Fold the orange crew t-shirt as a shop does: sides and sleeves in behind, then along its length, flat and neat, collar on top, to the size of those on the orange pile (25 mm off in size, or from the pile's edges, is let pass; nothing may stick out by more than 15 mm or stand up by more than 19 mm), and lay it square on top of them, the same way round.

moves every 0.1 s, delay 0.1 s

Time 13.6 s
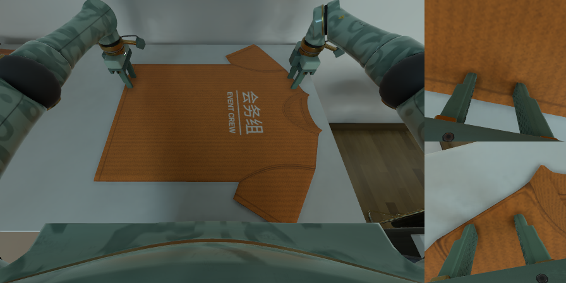C563 R581616376500600500502500400045e591549305 L426615377499600501501501400045e424551305 E500563

R500503499
hold
hold
hold
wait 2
R500503500500500500495 L500503499500500500495
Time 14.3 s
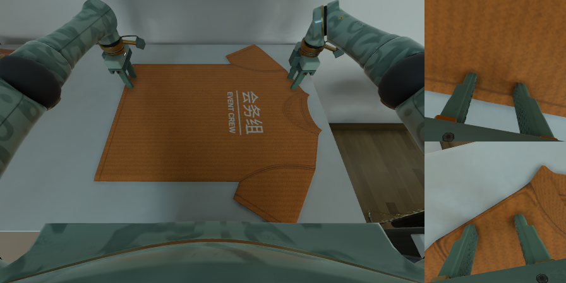C563 R581616376500600500502500400045e591549305 L426615377499600501501501400045e424551305 E500563

hold
hold
hold
R500503499500500500496 L500503500499500500496
hold
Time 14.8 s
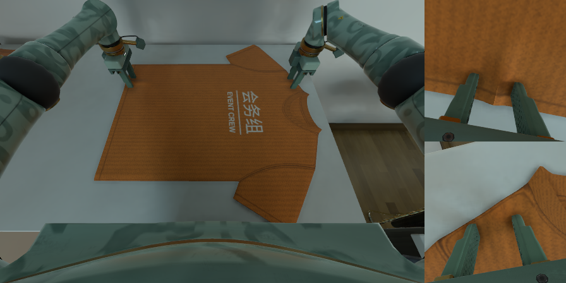C563 R581616376500600500502500400036e591549305 L426615377499600501501501400036e424551305 E500563

hold
L500503499
hold
hold
hold
